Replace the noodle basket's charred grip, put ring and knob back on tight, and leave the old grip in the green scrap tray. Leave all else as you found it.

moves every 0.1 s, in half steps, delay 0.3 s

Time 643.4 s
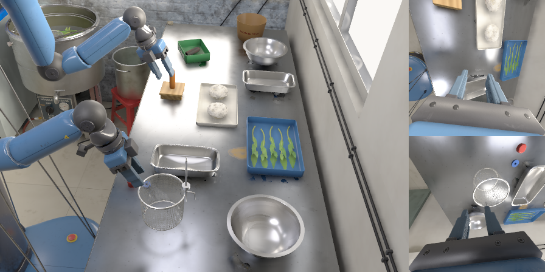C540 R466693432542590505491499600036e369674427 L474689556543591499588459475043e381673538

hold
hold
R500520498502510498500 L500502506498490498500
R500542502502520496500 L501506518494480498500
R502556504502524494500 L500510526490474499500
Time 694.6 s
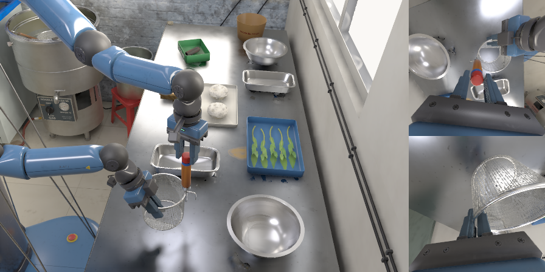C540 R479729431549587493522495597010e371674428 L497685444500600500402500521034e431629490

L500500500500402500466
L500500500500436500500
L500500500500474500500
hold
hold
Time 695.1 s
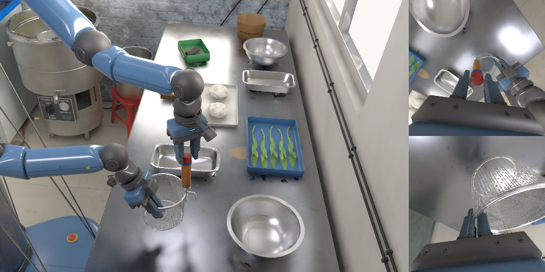C540 R479729431549587493522495597010e371674428 L497686444500600500420500440034e431629490

hold
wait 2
L500500500500544500500
L500500500500590500500
L500500500500606500500
L500500500500608500500
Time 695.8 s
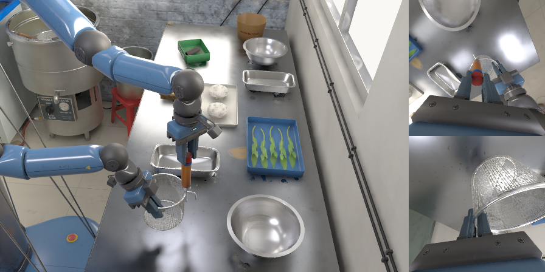C540 R479729431549587493522495597010e371674428 L497686444500600500421500439026e431629490

L500500500500606500500
L500500500500606500500
L500500500500608500500
L500500500500608500500
L500500500500606500500
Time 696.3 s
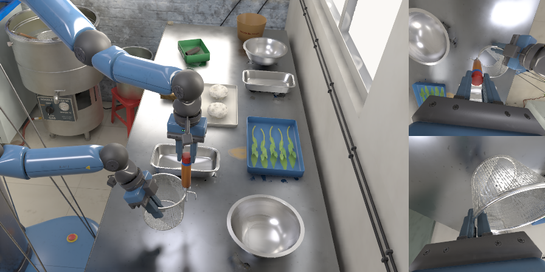C540 R479729431549587493522495597010e371674428 L497686444500600500406500535026e431629490

L500500500500608500500
L500500500500608500500
L500500500500606500500
L500500500500606500500
L500500500500608500500
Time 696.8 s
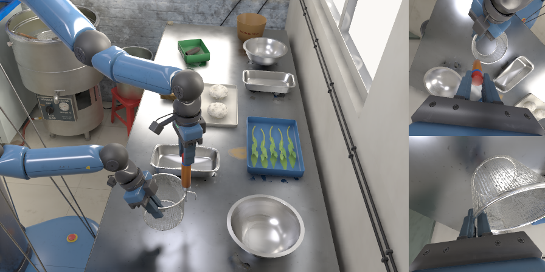C540 R479729431549587493522495597010e371674428 L497686444500600500492500600026e431629490

L500500500500608500500
L500500500500608500500
L500500500500606500500
L500500500500606500500
L500500500500608500500
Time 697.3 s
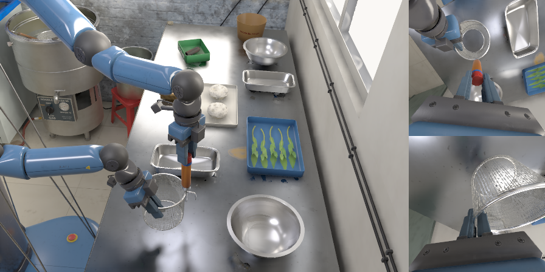C540 R479729431549587493522495597010e371674428 L497686444500600500581500558026e431630490

L500500500500608500500
L500500500500608500500
L500500500500606500500
L500500500500606500500
L500500500500608500500
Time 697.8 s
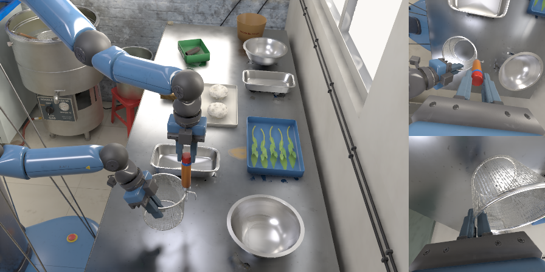C540 R479729431549587493522495597010e371674428 L497686444500600500595500470026e431629490

L500500500500608500500
L500500500500606500500
L500500500500606500500
L500500500500600500510
L500500500500560500509
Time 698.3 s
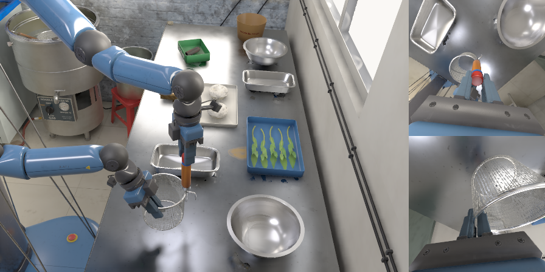C540 R479729431549587493522495597010e371674428 L497686444500600500524500403026e431629490

L500500500500508500500
L500500500500454500500
L500500500500412500500
L500500500500396500500
L500500500500394500500
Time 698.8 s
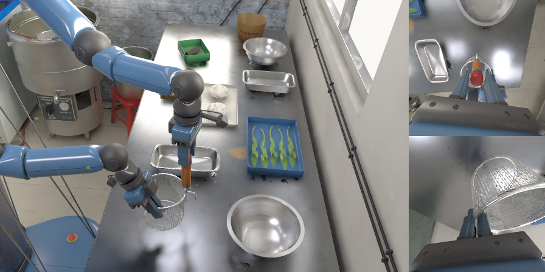C540 R479729431549587493522495597010e371674428 L497686444500600500475500403036e431629490

L500500502500394500500
L500500502500394500500
L500498500500394500500
L500498500500394500500
L500500500500394500500
